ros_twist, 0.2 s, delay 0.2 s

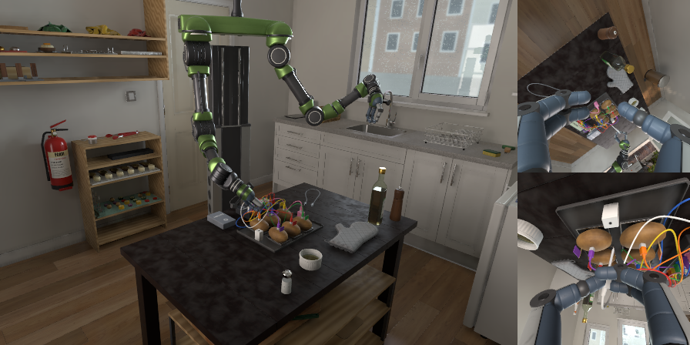R 580 -78 913, 0 64 -77, -97 -20 -16, 0, tips 0 -6 128, 12 -2 126, -12 13 131. L 450 601 1238, 30 -20 -93, 90 -27 34, 34, tips 0 27 129, 12 -25 131, -12 -25 131. Base. Camera 1840 -630 1549, -87 37 -32, 39 92 2

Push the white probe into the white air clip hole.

right_twist: {linear: {x: 0.002, y: -0.003, z: -0.011}, angular: {x: 0.00, y: 0.00, z: -0.02}}
right_gripper: {position: 0.000}
right_thumb: {thumb_x: 0.000, thumb_y: -0.012, thumb_z: 0.014}
right_index: {index_x: 0.000, index_y: 0.000, index_z: 0.000}
right_middle: {middle_x: 0.000, middle_y: 0.005, middle_z: 0.005}
left_twist: {linear: {x: 0.000, y: 0.000, z: 0.000}, angular: {x: 0.00, y: 0.00, z: 0.00}}
left_gripper: {position: 0.035}
left_thumb: {thumb_x: 0.000, thumb_y: 0.000, thumb_z: 0.000}
left_index: {index_x: 0.000, index_y: 0.000, index_z: 0.000}
left_middle: {middle_x: 0.000, middle_y: 0.000, middle_z: 0.000}
cmd_vel: {linear: {x: 0.000, y: 0.000}, angular: {z: 0.00}}
